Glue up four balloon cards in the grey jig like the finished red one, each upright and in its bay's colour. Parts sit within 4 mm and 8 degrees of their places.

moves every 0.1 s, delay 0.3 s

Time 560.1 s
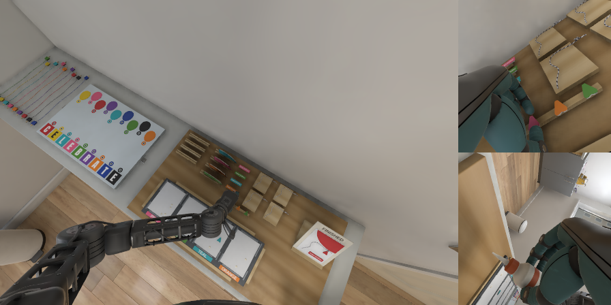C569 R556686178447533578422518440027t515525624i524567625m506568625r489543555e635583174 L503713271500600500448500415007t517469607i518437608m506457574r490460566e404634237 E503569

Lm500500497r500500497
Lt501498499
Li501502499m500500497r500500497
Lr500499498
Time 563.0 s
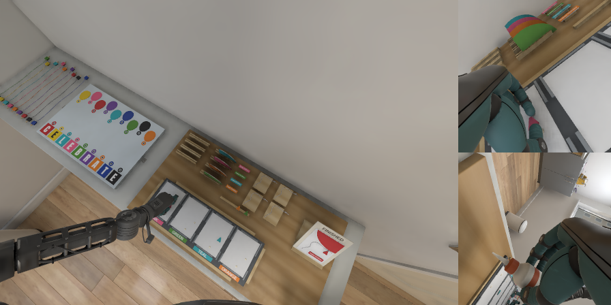C569 R556686178447533578422518440027t515525624i524567625m506568625r489543555e635583175 L437709269501600501440501420006t518468606i518439608m506456568r490459560e363596223 E503569

L501507501
L500504500
hold
hold
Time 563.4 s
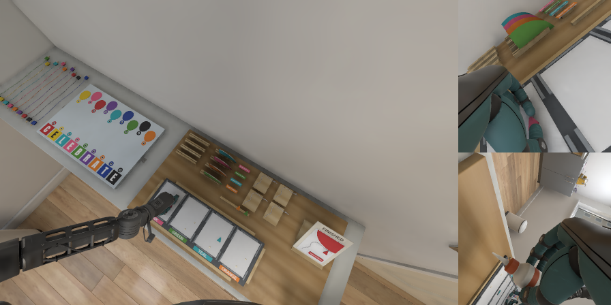C569 R556686178447533578422518440027t515525624i524567625m506568625r489543555e635583175 L437712269501600500438501421006t518468606i518439608m506456568r490459560e364598224 E503569

L500500500
hold
hold
hold
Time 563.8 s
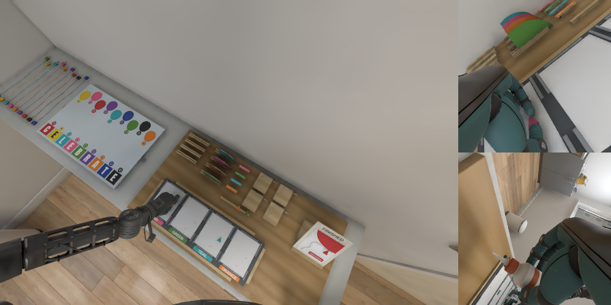C569 R556686178447533578422518440027t515525624i524567625m506568625r489543555e635583175 L437712269501600501438501421006t518468606i518439608m506456568r490459560e364599224 E503569

hold
Lt500499500i500501500
Lt500501500i500499500
Lt500503501i500497500
Lt500504501i500496500
hold
Lt500502500
hold
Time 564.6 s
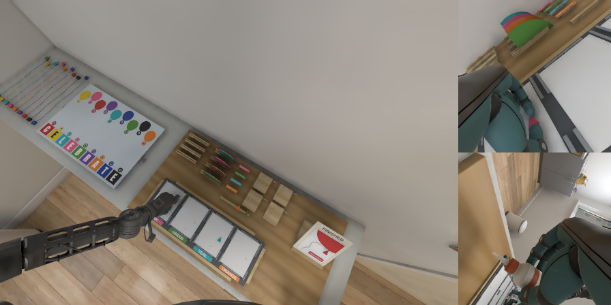C569 R556686178447533578422518440027t515525624i524567625m506568625r489543555e635583175 L437712269501600501438501421008t518469606i518438608m506456568r490459560e364599224 E503569

hold
Lt500501500
hold
L500499500i499500500
L500497500
L504492500m500500501r500500501
L512488499t500499500m500500503r500501503
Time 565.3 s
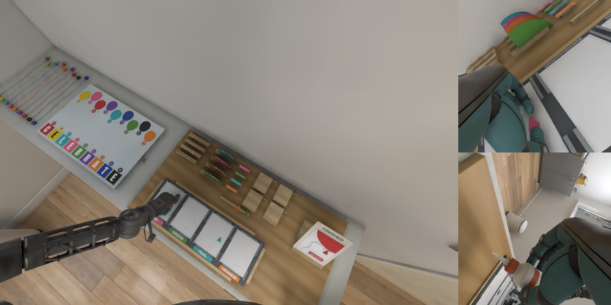C569 R556686178447533578422518440027t515525624i524567625m506568625r489543555e635583175 L437712269501600501438501421012t518472606i518435608m506456568r490459560e364599224 E503569

L532489498500499500500m500501504r500501504
L552493496m500501504r500501504
L566496496500498500500
L567499495500498500500e530540516
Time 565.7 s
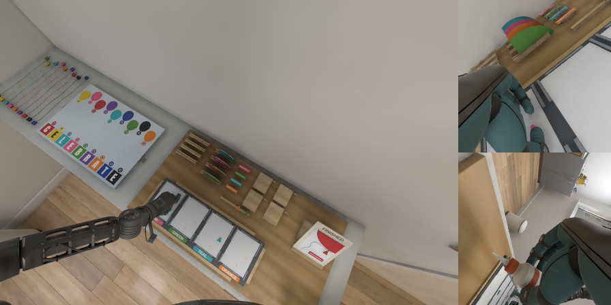C569 R555686178447533578422518440027t515525624i524567625m506568625r489543555e635583175 L440709269500600501439501421012t518472607i517435608m506456570r490459562e364598224 E503569

L566501495500498500500e535541516
L566501496500498500500e540541514
L567501495500498500500m500499501e545540512
L567501495500498500500e549538510
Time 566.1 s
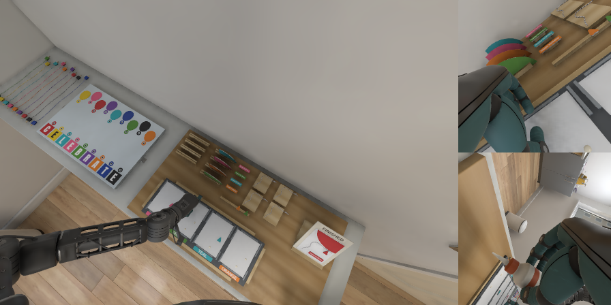C569 R556686178447533578422518440027t515525624i524567625m506568625r489543555e635583175 L466708267500600500440501420011t518472606i517435608m506457573r490460566e372610229 E503569

L564501496500498500500e550534508
L559501496500498500500e549529506
L547501496500498500500e541520504
L533501497
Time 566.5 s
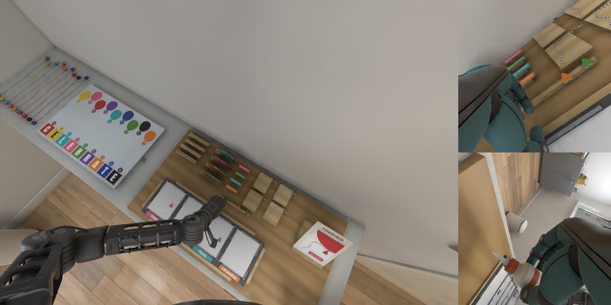C569 R556686178447533578422518440027t515525624i524567625m506568625r489543555e635583174 L493708265500600500443500418011t518472606i517435608m507456574r490460566e390627234 E503569

L517500499
L506500500
hold
hold
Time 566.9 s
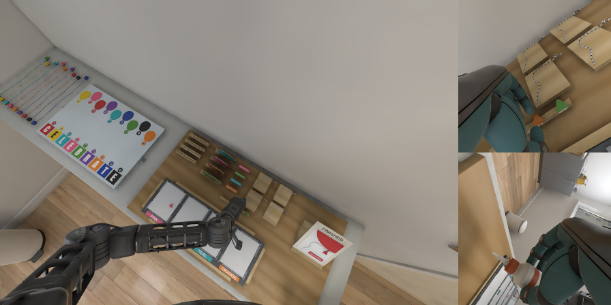C569 R556686178447533578422518440027t515525624i524567625m506568625r489543555e635583174 L510709263500600500445500417011t518471606i517435608m507456574r490460566e407636236 E503569

L500506505500498500500
L500511509500497500500
L500512507500497500500
L500508503
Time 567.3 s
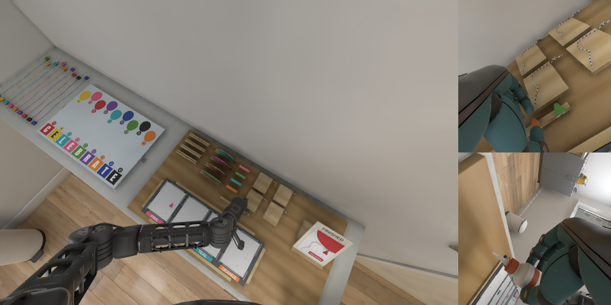C569 R556686178447533578422518440027t515525624i524567625m506568625r489543555e635583174 L511709263500600500445500417011t518472606i517435608m507456574r490460566e409636236 E503569

L500504500
hold
Li500499500
hold
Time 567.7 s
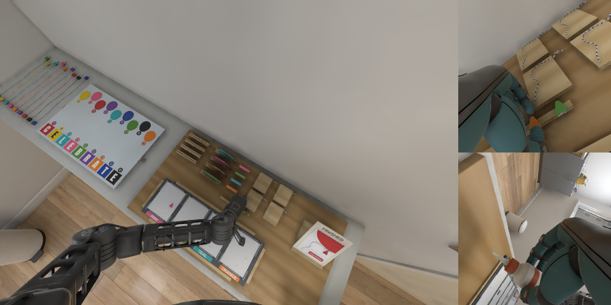C569 R556686178447533578422518440027t515525624i524567625m506568625r489543555e635583174 L511713266500600500448500415011t518472606i517435608m507456574r490460566e411637235 E503569

Lt500495500i501504501
L500501499
Li500505500
Li500505500
Lt500502499i500502499m500500499
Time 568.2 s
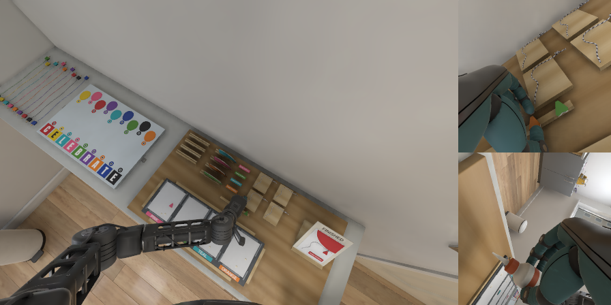C569 R556686178447533578422518440027t515525624i524567625m506568625r489543555e635583174 L511713266500600501447501415008t518469607i518436608m506456574r490460566e411637235 E503569

Rt500508498i499497499m500496498 Lt500501499m500500497r500499498
Lt500498499i501503498r500500497
Lm500500497r500500497
Lm500500497r500499498
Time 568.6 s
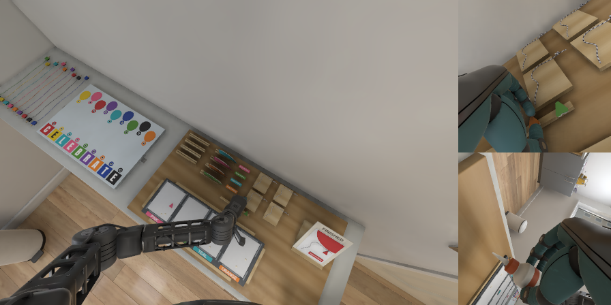C569 R556686178447533578422518440027t515525624i524567625m506567625r489543555e635583174 L511713266500600500447500415007t518469606i518439608m507456573r490460565e411637235 E503569

Li500502500r500499498
Lt500497501i500503502m500500504r500500504
Lt500497501i500503501
Lt499496501i500504501
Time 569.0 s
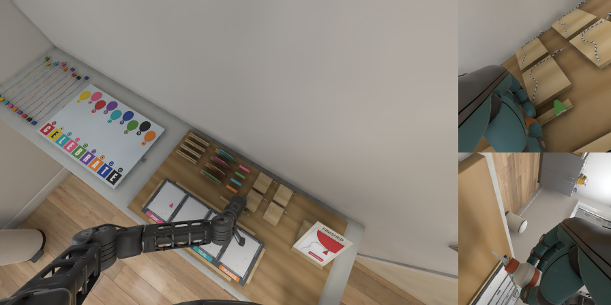C569 R556686178447533578422518440027t515525624i524567625m506567624r489543555e635583174 L511713265500600500447500415003t518466606i519441607m507456570r490459562e411637235 E503569

Lt500501500i501505500
Lt500500499i500501499
Lt500498498i500502498m500500498r500500498
Li500501498m500500497r500500497
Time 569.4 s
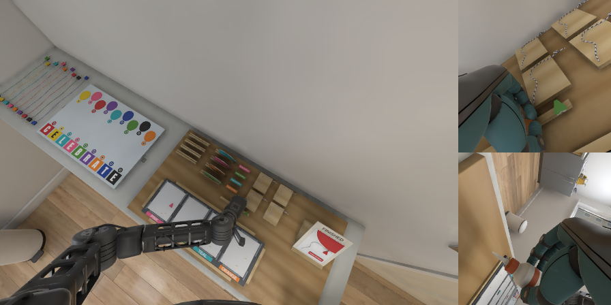C569 R556686178447533578422518440027t515525624i524567625m506567624r489543555e635583174 L511713265500600500447500415000t517464607i519445609m507456574r490459566e411637235 E503569

Lt500497499i500503499m500500497r500500497
Lm500500497r500500497
Lt500498499i500502499m500500499r500500499
Lt500500499i500500499m500500502r500500502
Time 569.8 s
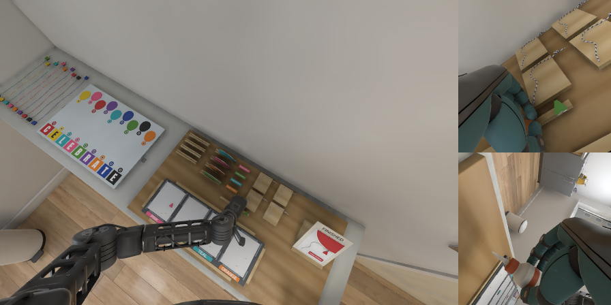C569 R556686178447533578422518440027t515525624i524567625m506567624r489543555e635583174 L511713265500600500447500415000t517465606i519445608m507456572r490459564e411637235 E503569

Lt500502500i500497500m500500502
Lt500505501i499495500
Lt500508500i499490500m500500501
Lt500505501m500500502r500500501
Lt500502500
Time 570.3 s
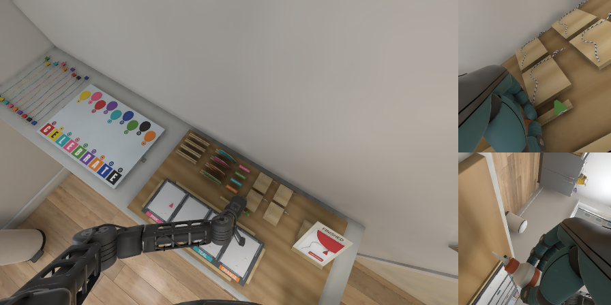C569 R556686178447533578422518440027t515525624i524567625m506567624r489543555e635583174 L511713265500600500447500415001t517466606i519443608m507456572r490459564e411637235 E503569

Li499497500r500500501
Lt500500499i499497500
hold
Li499497501
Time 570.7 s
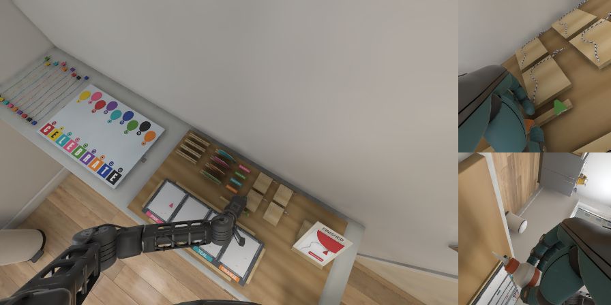C569 R556686178447533578422518440027t515525624i524567625m506567624r489543555e635583174 L511713265500600500447500415011t517472607i518436607m507456574r490459565e411637235 E503569

hold
Li499497501
hold
L501495499
L500486495i499496501
L500484493i500498501
L499491495i500501500
Li500502500
L500500500
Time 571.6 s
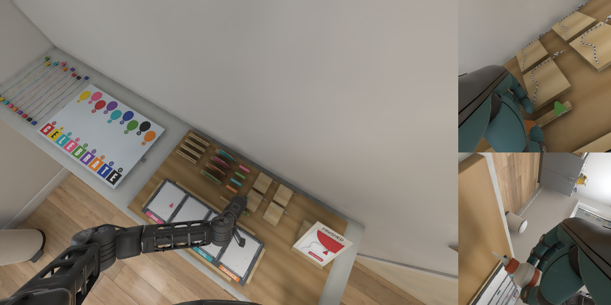C569 R556686178447533578422518440027t515525624i524567625m506567624r489543555e635583174 L511711265500600501447501415012t517471606i517432608m507456574r490459565e410637235 E503569

Li500501500
Rt499508499i500496500m500497500 L496496500
L489488501
L476479501e474487504
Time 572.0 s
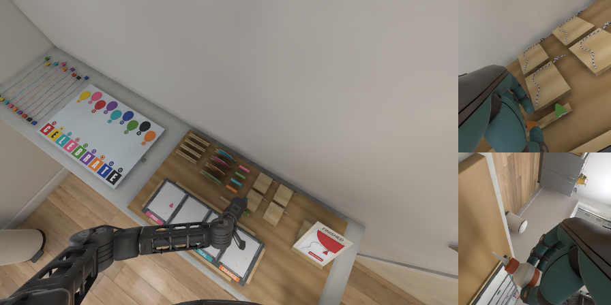C569 R556686178447533578422518440027t515525624i524567625m506567624r489543555e635583174 L511708263500600500447500415012t517472606i517434608m507456574r490459565e409637234 E503569

L463474501499501500500
Rm500495498 L459476502
L467482501499500501500
L481489501
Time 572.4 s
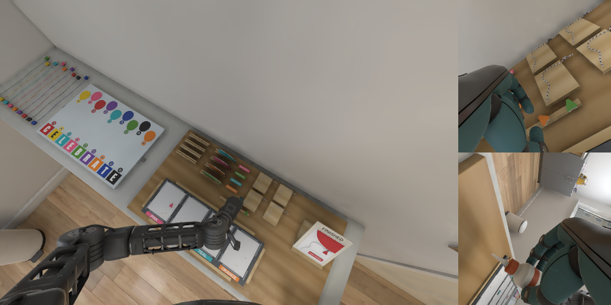C569 R556686178447533578422518440027t514526625i524567625m506568625r489543555e635583174 L505703263500600500447500415012t517472606i517434608m507456574r490459565e404635235 E503569

hold
L498499500
hold
Rt501508498
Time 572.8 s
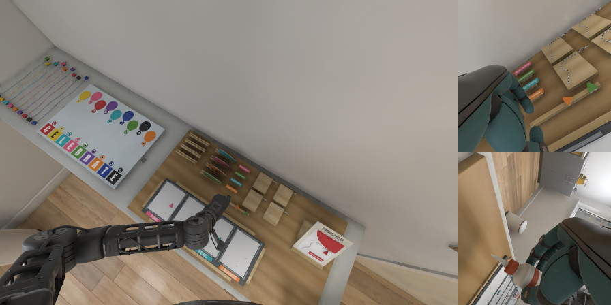C569 R556686178447533578422518440027t514525625i524567625m506568625r489543555e635583174 L493696264500600499447499415012t517472606i517434608m507456574r490459565e391627234 E503569

L503501500500498500500t500502500i500499500
L508502501500493500500
L517508501500486500500
L526517501501478500500e540527490
L531523501501474499500
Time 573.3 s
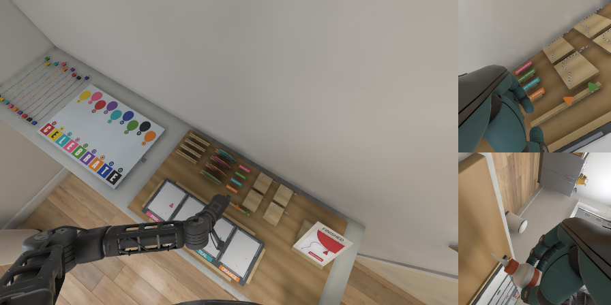C569 R555686178447533578422518440027t514525624i524567625m506568625r489543555e635583174 L493696264499600499449499414013t517473606i517433608m507456574r490459565e391627234 E503569

L531523501501474499500
L525520501501478500500
L519515501501484500500
L511509501501490500500
